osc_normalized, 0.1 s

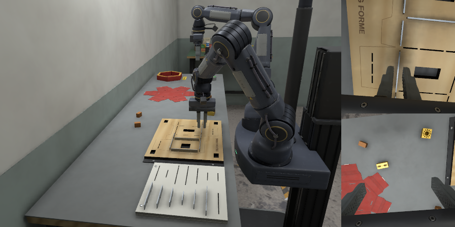R 373 -362 276, 0 0 -100, 0 100 0, 110. L 330 13 35, 0 0 -100, 100 1 0, 14. Base. Camera 282 1065 512, 16 -91 -37, -99 -17 -3

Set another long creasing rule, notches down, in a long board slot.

[-0.002, 0.003, 0.002, 0.000, 0.000, 0.000, -1.00, -0.013, 0.146, 0.019, 0.000, 0.000, 0.000, 0.74, 0.000, 0.000, 0.000]
